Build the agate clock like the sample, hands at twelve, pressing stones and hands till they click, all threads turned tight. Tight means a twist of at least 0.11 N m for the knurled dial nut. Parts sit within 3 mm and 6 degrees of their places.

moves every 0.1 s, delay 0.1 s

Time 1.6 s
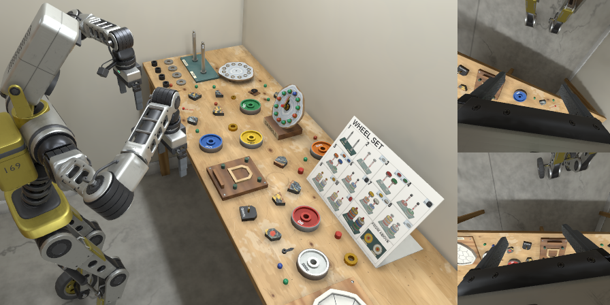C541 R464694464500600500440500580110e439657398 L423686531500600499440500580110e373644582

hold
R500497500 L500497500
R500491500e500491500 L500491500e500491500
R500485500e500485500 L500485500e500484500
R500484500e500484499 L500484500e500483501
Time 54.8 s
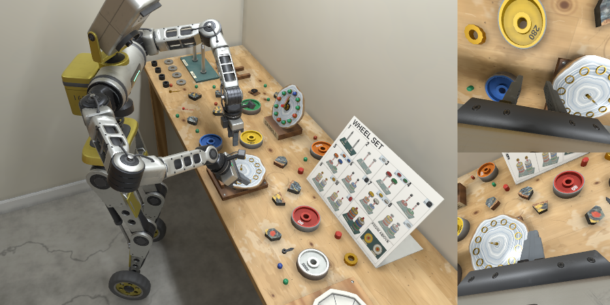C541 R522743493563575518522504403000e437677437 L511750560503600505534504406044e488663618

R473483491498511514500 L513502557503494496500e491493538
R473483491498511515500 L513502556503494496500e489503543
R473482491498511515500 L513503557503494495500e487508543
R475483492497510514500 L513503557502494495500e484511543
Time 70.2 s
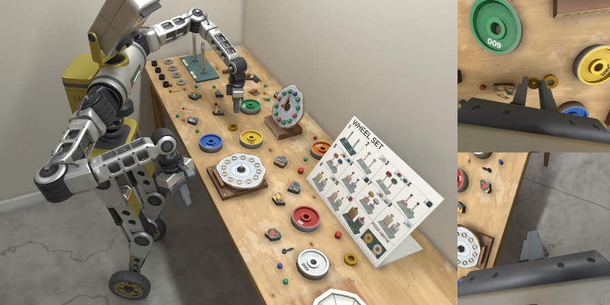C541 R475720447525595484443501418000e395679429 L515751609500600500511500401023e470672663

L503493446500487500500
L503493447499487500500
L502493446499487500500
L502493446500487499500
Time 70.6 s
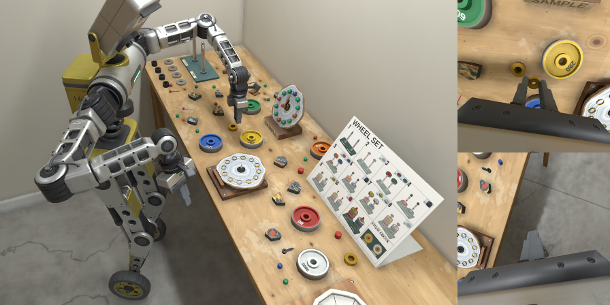C541 R475720447525596484443500418000e396679429 L516749586499600500529500404023e481671647

L503493446500487499500
L503494447500487500500e512496453
L503493447500487500500e509498452
L503492446500487499500e506500450
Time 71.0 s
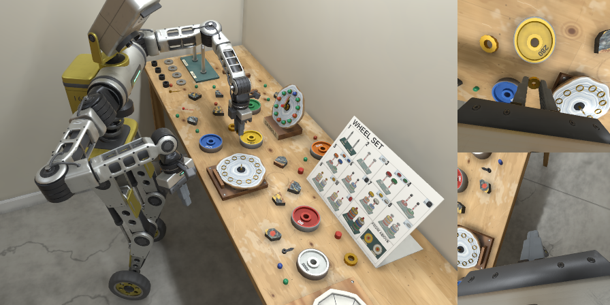C541 R475720447525596483443500418000e396679429 L517746563499600501547501412023e487670628

L502493446499487500500
L503494447499487500500
L503494447500487499500
L502496449500488499500
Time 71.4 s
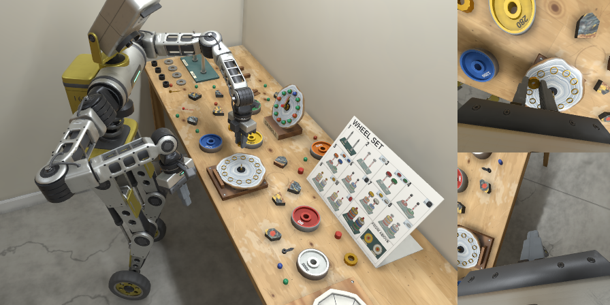C541 R475720447525596483443500418000e396679429 L518743540499600500564501423023e488671606

L501499454500489500500
L502506468499492500500
L502512483499496499500
L502510494
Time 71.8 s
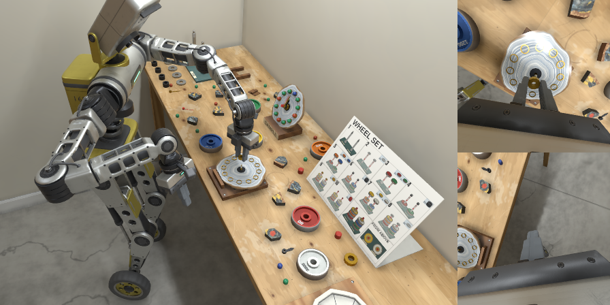C541 R475720447525596484443500418000e396679429 L518744523499600500574501432023e484675586

R500500500
L500500500500500500500
hold
L500500501
L500505501
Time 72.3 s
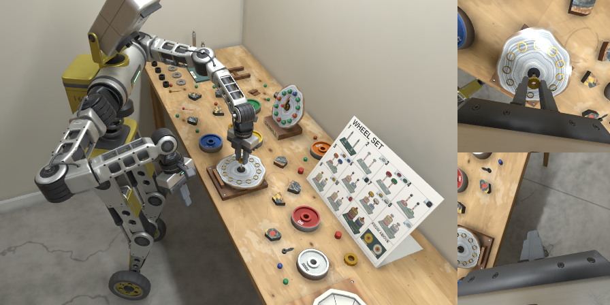C541 R475720447525596484443500418000e396679429 L518746522500600500574500433023e483677584

L500510500
L500513500
L500512500
L500511500
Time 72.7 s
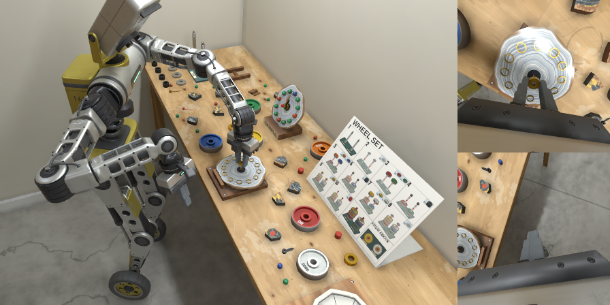C541 R475720447525596484443500418000e396679429 L518750522500600500574500433023e483679583

L500510500
L500510500
L500510500
hold
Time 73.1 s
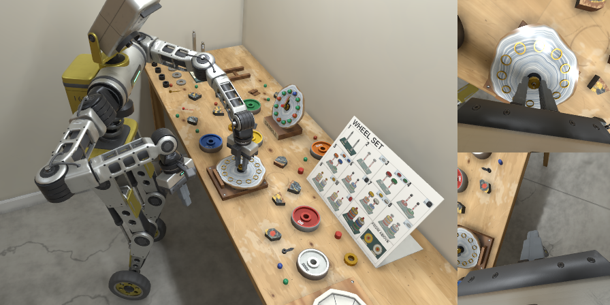C541 R475720447525596484443500418000e396679429 L518754522500600500574500433023e482682583

hold
L500502501501522500506
L500502501501544500500
L500502501500554500500
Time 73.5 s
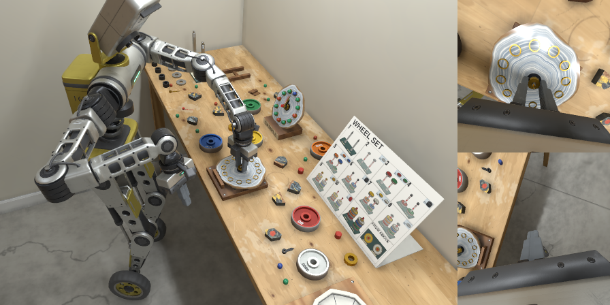C541 R475720447525596484443500418000e396679429 L518755522500600500558500419023e482683582

L500501501500555501500
L500501500500555501500
L500501500500555500500
L500501500500554500500
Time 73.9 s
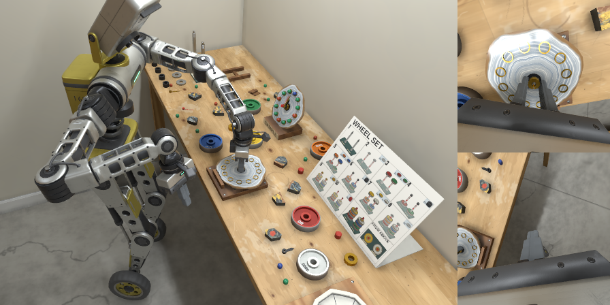C541 R475720447525596484443500418000e396679429 L518755522499600500493500400023e482684583

L500501500500554500500
L500501500500555500500
L500501500500555500500
L500501500500554500500
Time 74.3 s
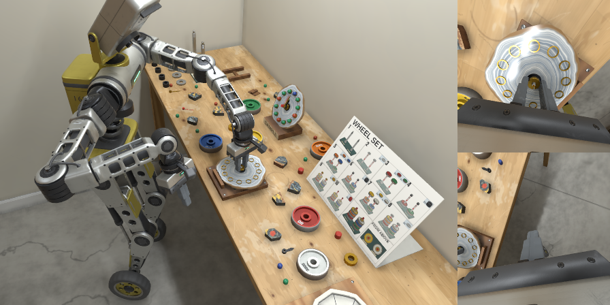C541 R475720447525596484443500418000e396679429 L518755522500600500417500444023e482684583

L500501500500554500500
L500501500501555500500
L500501500501555500500
L500501500500555501500
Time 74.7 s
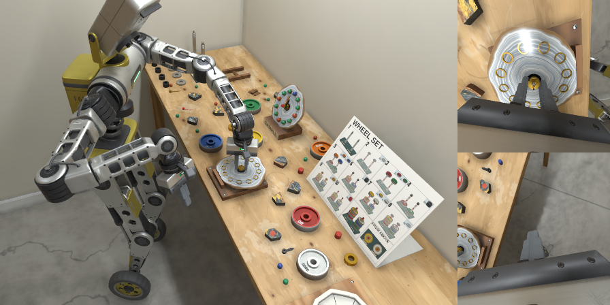C541 R475720447525596484443500418000e396679429 L518755522500600500402500519023e482685583

L500501500500554501500
L499501500500554500500
L499501500500554500500
L499501500500555501500
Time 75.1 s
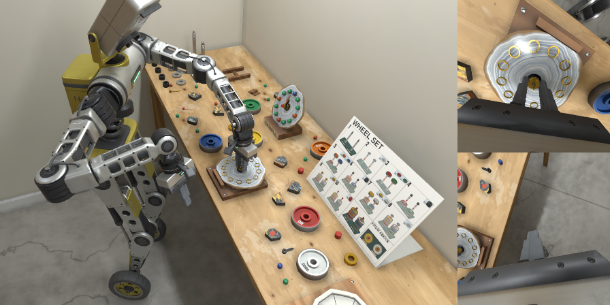C541 R475720447525596484443500418000e396679429 L518755522500600500445500584023e482685583

L499501500501555501500
L499501500501554500500
L499501500500554500500
L500501500500555501500
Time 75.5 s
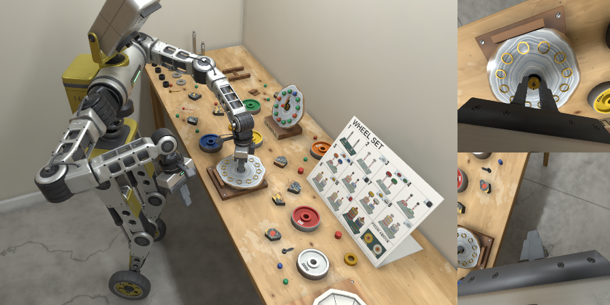C541 R475720447525596484443500418000e396679429 L518755522500600500521500598023e482686583

L500501500500551501500
L500500500500532500500
L500500500500512500500
hold
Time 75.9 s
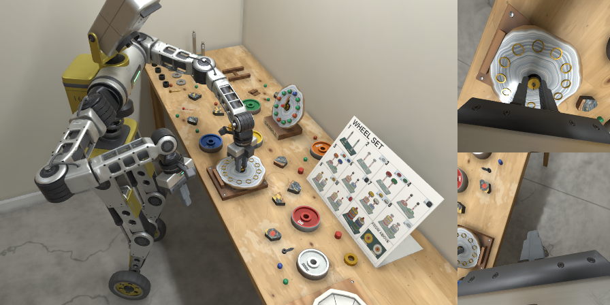C541 R475720447525596484443500418000e396679429 L518755522500600500572500570023e482686583

hold
L500500500500500500510
hold
hold
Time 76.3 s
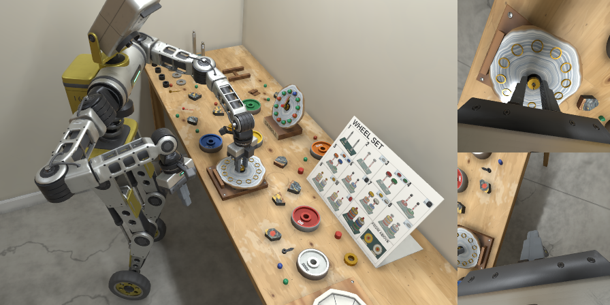C541 R475720447525596484443500418000e396679429 L518755522500600500572500569033e482686583

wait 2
L500501500
L500502500500496500500
L500501500500478500500
L500500500500457500500
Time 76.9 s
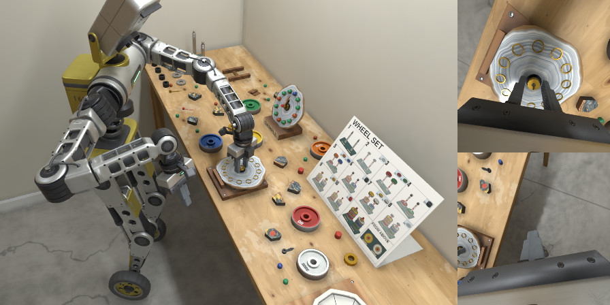C541 R475720447525596484443500418000e396679429 L518756522500600500568500573033e482686583

L500500500500447500500
L500500500500445500500
L500500500500444499500
L500500500500444499500
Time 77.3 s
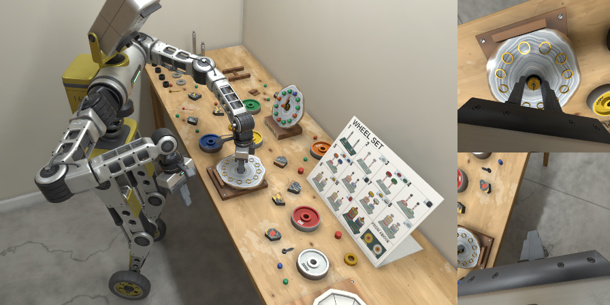C541 R475720447525596484443500418000e396679429 L518756522499600500509500600033e482686583

L500500500500445500500
L500500500500445500500
L500500500500444500500
L500500500500444500500e499495501
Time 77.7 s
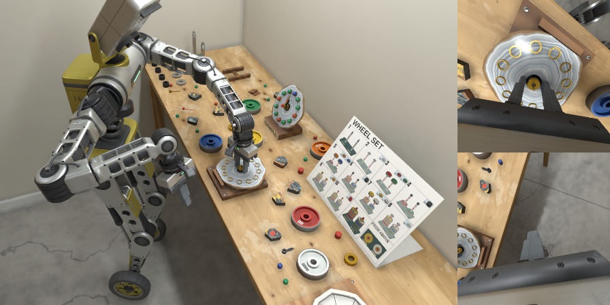C541 R475720447525596484443500418000e396679429 L518756522500600500426500567033e482686583

L500500500500445499500
L500500500500445499500
L500500500500445500500
L500500501500444500500
